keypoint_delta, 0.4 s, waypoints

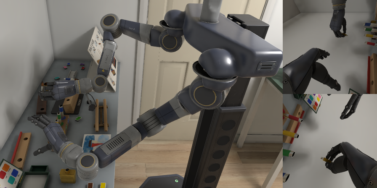R -374 582 857, -92 24 29, -35 -25 -90, 7, tips 15 37 124, 23 59 125, 6 59 125, -10 42 56, -22 42 51. L -328 609 629, -92 34 17, 14 72 -68, 96, tips 15 12 123, 21 -106 124, 4 -106 125, -13 -107 122, -28 -104 102. Base. Camera 788, 4 54 84, 100 -7 0

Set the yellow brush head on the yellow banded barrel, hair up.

R552552477484491455498503463t501509497i499496499m501496498r500500500l501499501 L500500500i500500500m500500500 B500500500
